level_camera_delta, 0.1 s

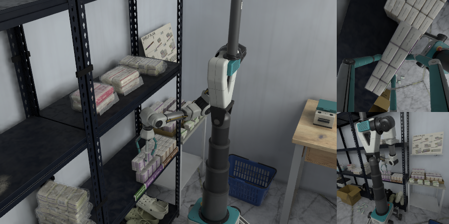R -140 1310 1798, -9 99 5, 88 10 -46, 68, tips 0 -40 200, 34 22 200, -34 22 200. Base. Camera 2117, 0 49 87, 100 0 0

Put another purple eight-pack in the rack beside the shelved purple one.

R449511527500500501485t500526495i485481495m517479495 B500500500
